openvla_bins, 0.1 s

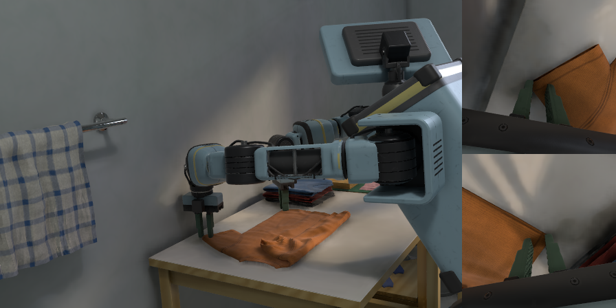R 180 176 1778, 7 98 17, -18 -16 97, 20. L -75 236 1568, 8 98 18, 93 -1 -36, 20. Base. Camera 1280, -7 -98 -18

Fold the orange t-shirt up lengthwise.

128 129 128 128 128 128 47 128 129 128 128 128 128 47 128 128 128
